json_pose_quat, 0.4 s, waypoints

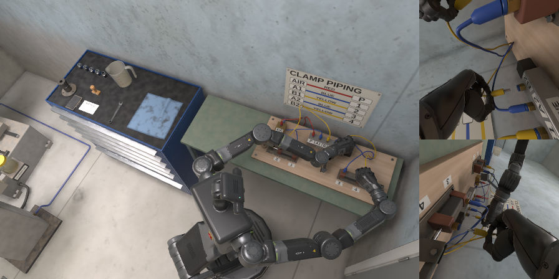R 724 -137 130, 74 60 -32, -56 80 20, 0, tips 18 39 106, 19 51 107, 6 46 63, -10 43 56, -22 42 51. L 760 46 120, 71 63 -32, -70 70 -18, 0, tips 18 -39 106, 19 -52 109, 7 -45 63, -10 -44 56, -22 -42 51. Base. Camera 11 -393 1594, 8 48 -87, 88 -45 -16
{"right": {"position": [0.724, -0.137, 0.130], "rotation": [0.526, -0.188, 0.790, 0.253], "gripper": 0.000, "thumb": [0.018, 0.039, 0.106], "index": [0.019, 0.051, 0.107], "middle": [0.006, 0.046, 0.063], "ring": [-0.010, 0.043, 0.056], "little": [-0.022, 0.042, 0.051]}, "left": {"position": [0.760, 0.046, 0.120], "rotation": [0.562, -0.359, 0.729, 0.154], "gripper": 0.000, "thumb": [0.018, -0.039, 0.106], "index": [0.019, -0.052, 0.109], "middle": [0.007, -0.045, 0.063], "ring": [-0.010, -0.044, 0.056], "little": [-0.022, -0.042, 0.051]}, "base": [0.000, 0.000, 0.000]}

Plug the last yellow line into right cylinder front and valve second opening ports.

{"right": {"position": [0.725, -0.137, 0.130], "gripper": 0.001, "thumb": [0.021, 0.060, 0.092], "index": [0.024, 0.032, 0.092], "ring": [-0.011, 0.043, 0.056]}, "left": {"thumb": [0.019, -0.049, 0.101], "index": [0.021, -0.041, 0.101], "middle": [0.007, -0.045, 0.062], "little": [-0.022, -0.042, 0.050]}}
